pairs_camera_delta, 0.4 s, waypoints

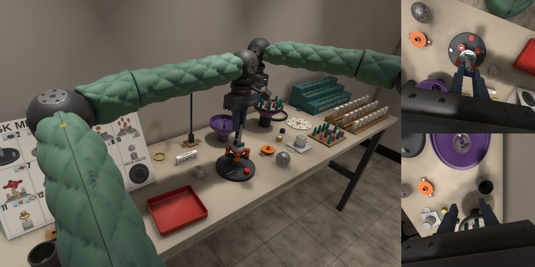R 217 -149 1021, -4 84 53, -58 -45 67, 44. L 130 -24 806, 1 88 48, -78 31 -54, 19. Camera 587, 4 -84 -54

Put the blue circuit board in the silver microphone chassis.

R: position x=+0 y=+0 z=+0 rotation rx=+0.0 ry=+0.0 rz=-0.1 | L: position x=+0 y=+1 z=+2 rotation rx=+1.0 ry=-0.6 rz=+0.2 grip=-19
